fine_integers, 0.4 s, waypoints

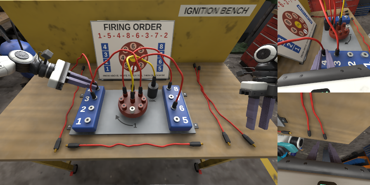R 325 -446 82, -64 -1 -77, 2 -100 0, 38. L 528 220 90, 15 -76 -63, -98 -19 -1, 16. Base. Head 0 50. Camera 144 -1 491, 64 0 -76, 0 -100 0
32451,-44627,8223,29460,252,-10673,3842,52846,21951,8996,18666,-15547,9000,1608,0,0,0,-4,8735

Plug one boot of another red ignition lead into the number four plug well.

32635,-44565,8212,29435,248,-10713,3842,52956,22038,8816,18813,-15624,8787,0,5,-1,0,-8,8732
